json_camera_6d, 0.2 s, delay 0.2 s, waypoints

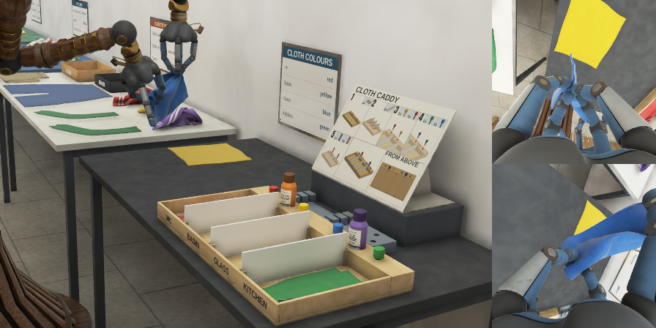R -331 -217 2303, 20 70 68, 96 -27 -1, 0, tips 0 -3 174, 140 0 161, -1 16 178, -140 0 161. L -246 -340 2426, -3 96 28, 100 2 6, 0, tips 0 6 176, 23 0 180, 0 -11 177, -20 0 179. Base. Camera 1521, 3 -96 -29
{"right": {"position": [-0.331, -0.217, 2.303], "rotation": [-0.178, -0.657, 0.732, 0.963, -0.270, -0.008], "gripper": 0.000, "thumb": [0.000, -0.003, 0.174], "index": [0.140, 0.000, 0.161], "middle": [-0.001, 0.016, 0.178], "ring": [-0.140, 0.000, 0.161]}, "left": {"position": [-0.246, -0.340, 2.426], "rotation": [-0.049, -0.283, 0.958, 0.998, 0.017, 0.056], "gripper": 0.000, "thumb": [0.000, 0.006, 0.176], "index": [0.023, 0.000, 0.180], "middle": [0.000, -0.011, 0.177], "ring": [-0.020, 0.000, 0.179]}, "base": [0.000, 0.000, 0.000]}

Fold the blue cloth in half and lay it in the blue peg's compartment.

{"right": {"position": [-0.343, -0.225, 2.299], "rotation": [-0.159, -0.601, 0.783, 0.974, -0.227, 0.023], "gripper": 0.000, "thumb": [0.000, 0.002, 0.170], "index": [0.140, 0.000, 0.160], "middle": [0.000, 0.006, 0.173], "ring": [-0.140, 0.000, 0.161]}, "left": {"position": [-0.255, -0.334, 2.429], "rotation": [-0.041, -0.282, 0.958, 0.999, 0.020, 0.049], "gripper": 0.000, "thumb": [0.000, -0.003, 0.171], "index": [0.020, 0.000, 0.179], "middle": [0.000, 0.003, 0.169], "ring": [-0.019, 0.000, 0.179]}, "base": [0.000, 0.000, 0.000]}
